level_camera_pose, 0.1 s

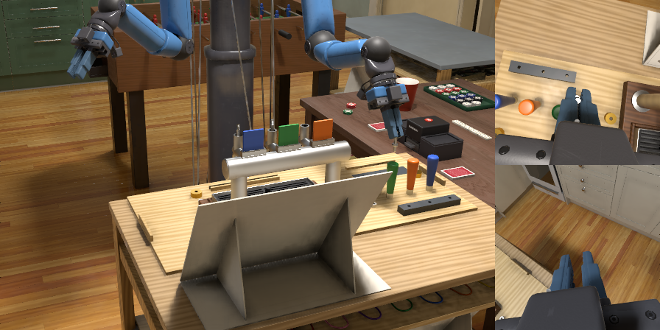R -442 497 1684, -34 64 -69, -90 0 44, 16. L 386 626 1596, 21 84 -51, -93 0 -38, 7. Base. Camera 838, 0 41 91, 100 -1 0
R389624671466564431410500544016 L597656649521584449407500462007 B500500500

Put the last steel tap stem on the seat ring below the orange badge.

L586649648520584449407500463000
